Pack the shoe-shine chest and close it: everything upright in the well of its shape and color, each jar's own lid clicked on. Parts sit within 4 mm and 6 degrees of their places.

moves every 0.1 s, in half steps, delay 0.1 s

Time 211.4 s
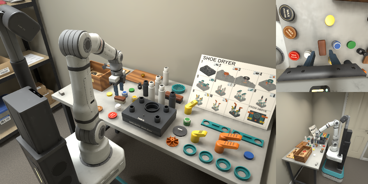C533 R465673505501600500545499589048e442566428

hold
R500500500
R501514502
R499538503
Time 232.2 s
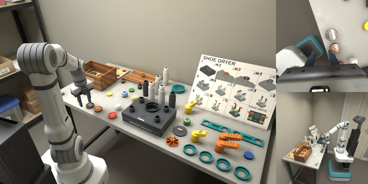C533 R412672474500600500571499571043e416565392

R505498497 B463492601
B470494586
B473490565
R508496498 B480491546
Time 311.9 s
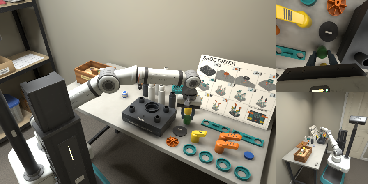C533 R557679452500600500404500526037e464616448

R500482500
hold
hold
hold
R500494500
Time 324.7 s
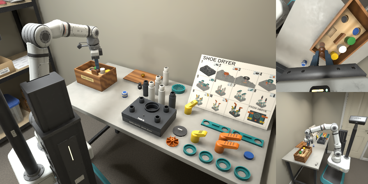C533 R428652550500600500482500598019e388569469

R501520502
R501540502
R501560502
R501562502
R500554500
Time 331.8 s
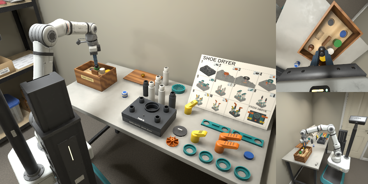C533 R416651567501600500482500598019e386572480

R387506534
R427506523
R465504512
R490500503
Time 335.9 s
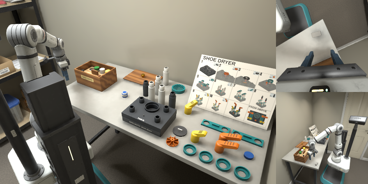C533 R370671540500600500441500581059e375566458

R471532464498486501500
R489512486498494501500
hold
hold
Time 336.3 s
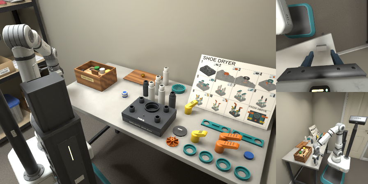C533 R364677533500600500433500574059e375566457

hold
R499524498
R501548497
R501552497
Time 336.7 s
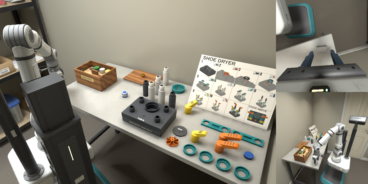C533 R364681533500600500433500574059e374566459

R500538500
R500522500
R500514500
R500506500
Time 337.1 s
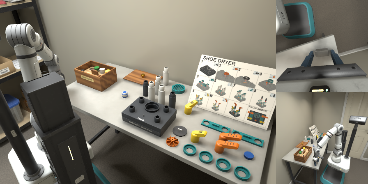C533 R364687533500600500433500574059e374567463

hold
hold
R500500500500500500474
hold
hold
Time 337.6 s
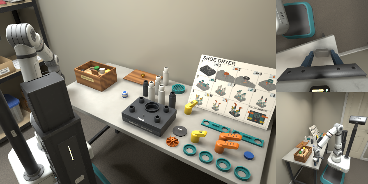C533 R364687533500600500433500574054e374567464

hold
hold
hold
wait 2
R500490500
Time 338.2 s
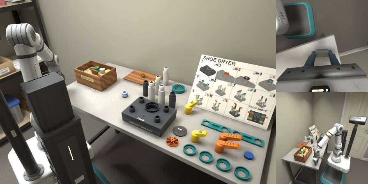C533 R364687533500600500433500574044e374567464

R502476499
R503446501
R508418505500498500500
R529390517500496500500
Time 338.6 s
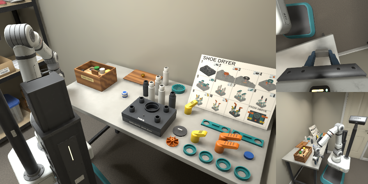C533 R365678533500600500433500574044e375566457

R559382532500492500500
R593394553500488500500
R616418567499484498500
R631454577499482498500
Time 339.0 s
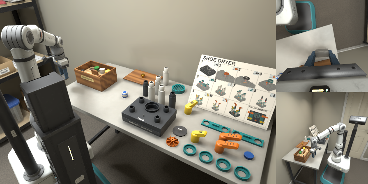C533 R381657543499600500427500569044e377566455

R634484578499480498500
R626506573501482497500
R611512563501484497500
R578512544502488499500
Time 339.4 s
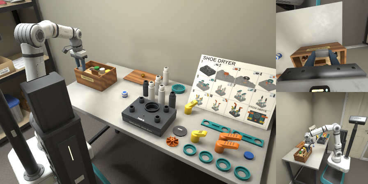C533 R405655557500600499419500559044e383569471

R543508525
R516504511
hold
hold
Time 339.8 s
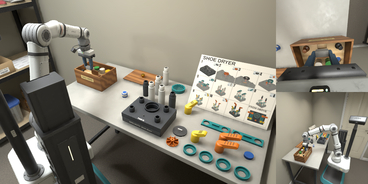C533 R411657560500600500418500557044e385570474

hold
R498518501
R499540503
R499560503
R500564500
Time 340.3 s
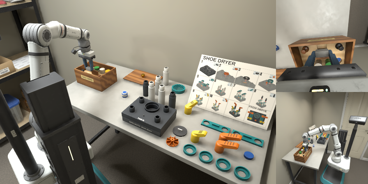C533 R411662560500600500418500557044e386571477

R500554500
R500540500
R500528500
R500522500
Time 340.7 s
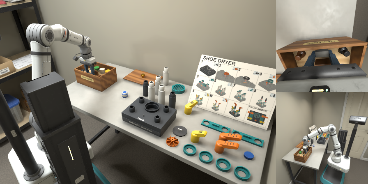C533 R411672560500600500418500557044e387572480

R500512500
hold
hold
R500500500500500500510
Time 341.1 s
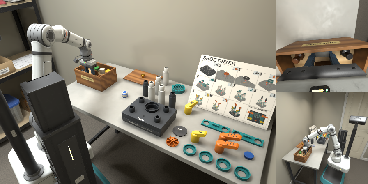C533 R411674560500600500418500557044e387572481

R500502500500500500506
hold
R500500500
hold
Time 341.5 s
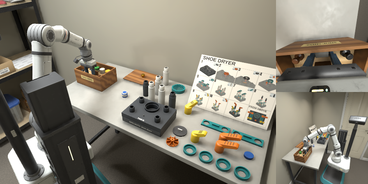C533 R411674560500600500418500557050e387572481

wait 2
R500490500
R500478500
R502452499
R505428497
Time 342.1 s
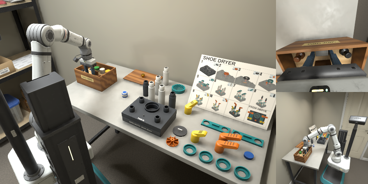C533 R411670560500600500418500557050e386572479

R520414488500506500500
R542420477500512500500
R576448459500520500500
R602476445500526500500
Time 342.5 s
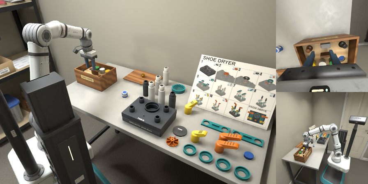C533 R419655556500600501422500563050e387570472

R619502434499532498500
R624516434499534498500
R625528433497534499500
R624532434500534500500
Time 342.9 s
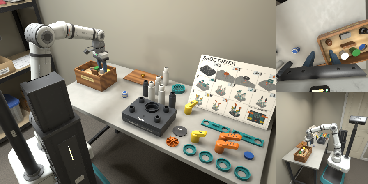C533 R443657543500600500438500579050e393570469

R612530438500530500500
R596524446499526498500
R566516467499518498500
R536510483499510498500
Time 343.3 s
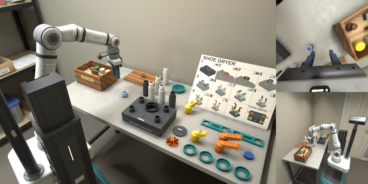C533 R462662532499600500454500589050e400571470

R513504494
hold
hold
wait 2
B496500499
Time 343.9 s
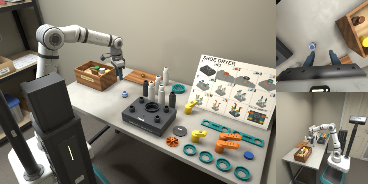C533 R464662531500600500455500589050e401572470

B490500498
B483500496
B476500493
B469500490
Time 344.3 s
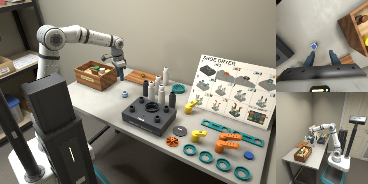C533 R467662528500600500455500589050e405572465

B462500489
B456500487
B451501486
B447501485
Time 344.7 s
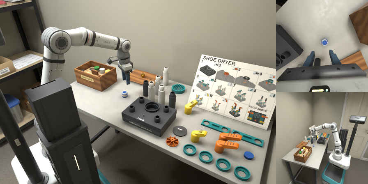C533 R479662514500600500457500590050e417572452

B443501484
B440501484
B439501483
B439502482
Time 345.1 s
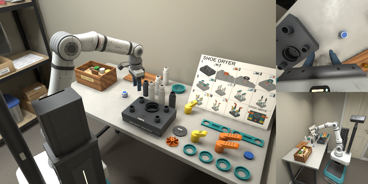C533 R497662494500600500460500592050e433572433

R500500500 B439502483
B440502484
B443502486
B447502487
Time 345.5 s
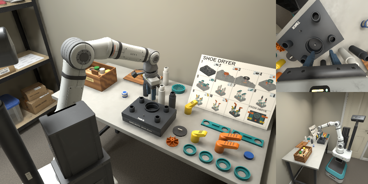C533 R516662471500600500464500593050e450572414

B452503490
B457503493
B462503496
B468503500
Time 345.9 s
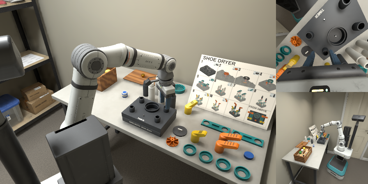C533 R531662452500600500468500595050e461572398

B475503503
B483503504
B490503505
hold
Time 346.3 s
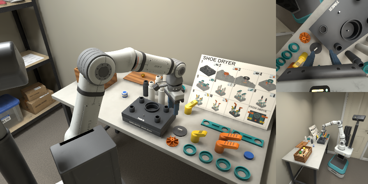C533 R537662444500600500469500595050e466572392

hold
hold
hold
hold
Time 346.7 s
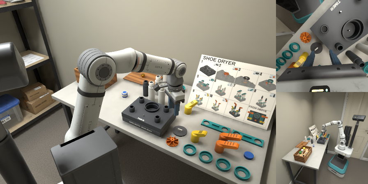C533 R537662444500600500469500595050e466572392

hold
R509500495500502500500 B500500500
R522500486500504500500
R553500468500510500500
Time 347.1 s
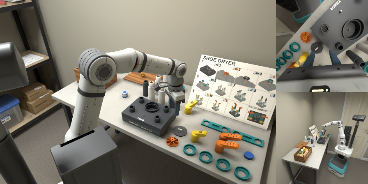C533 R539662443500600500470500595050e467572392

R584500449500516500500
R613500431500520500500
R626500426500522500500
R630502421500524500500
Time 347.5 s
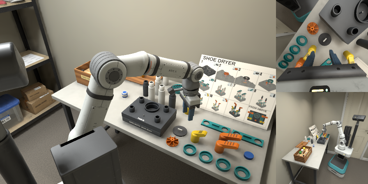C533 R559662431500600500482500598050e479576391

R630504421499526498503
R630508421499524498500
R633512422499524498500
R633518422500524500500
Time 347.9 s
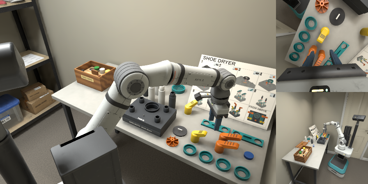C533 R585664415500600500499500600053e497587389

R628520422500524500500
R618518428499522498500
R604516436499520498500
R573510458499514498500
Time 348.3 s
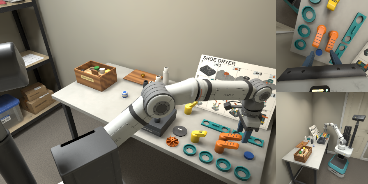C533 R609667400499600500514500599053e517606385

R540506478499508498500
R515500493
hold
hold
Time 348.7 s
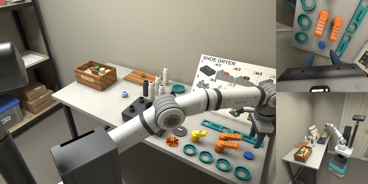C533 R614668397500600500518500598053e522612384

hold
hold
hold
R500516500
R499536498
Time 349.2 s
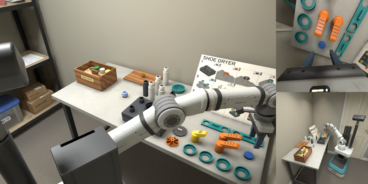C533 R614669397500600500518500598053e522612384

R499560498
R500570500
R501572502
R501566502
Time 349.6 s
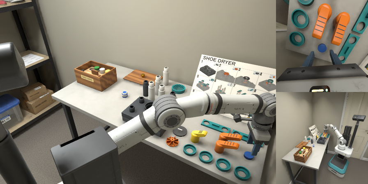C533 R614682397500600500518500598053e522613384

R500548500
R500530500
R500516500
R500510500
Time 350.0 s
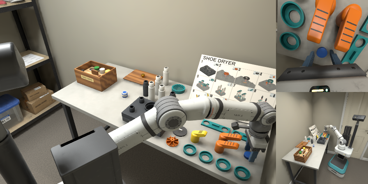C533 R614689397500600500518500598053e523614384

hold
hold
R500498500502500499472
hold
hold
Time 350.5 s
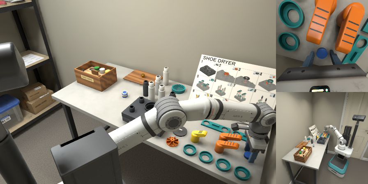C533 R614690397501600500518500598053e523614384

hold
hold
hold
hold
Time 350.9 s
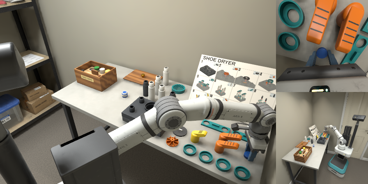C533 R614690397501600500518500598037e523614384

hold
R500492500
R500480500
R500450500
R498420501
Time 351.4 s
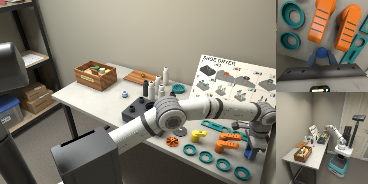C533 R614686397501600500518500598037e522613384

R495394503
R488384507
R467396527
R443418549
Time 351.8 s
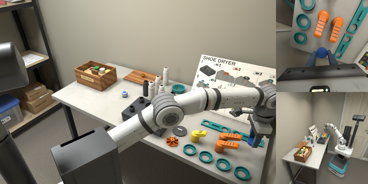C533 R611665399501600500518499598037e519608384

R416450574
R400474589
R388494596
R385498600
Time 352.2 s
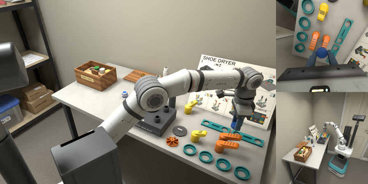C533 R593658415501600500518500598037e503592390

R387500599501500502500
R387498599
R386500598
R387500599
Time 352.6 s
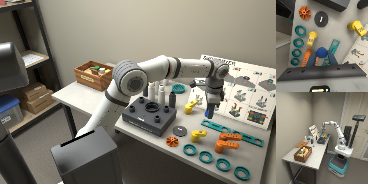C533 R570658435501600500518500598037e487582395

R387500599
R389498598
R386498598
R387500599
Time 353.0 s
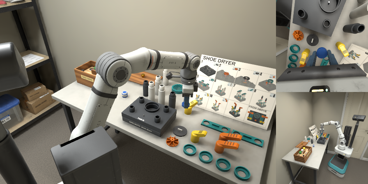C533 R547658455501600500518500598037e475577400

R387500599
R389498598
R387498599
R387502599
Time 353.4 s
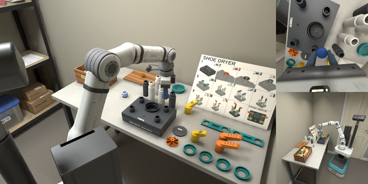C533 R525657475501600500518500598037e466576405

R387508599
R389514598
R387526599
R387536599
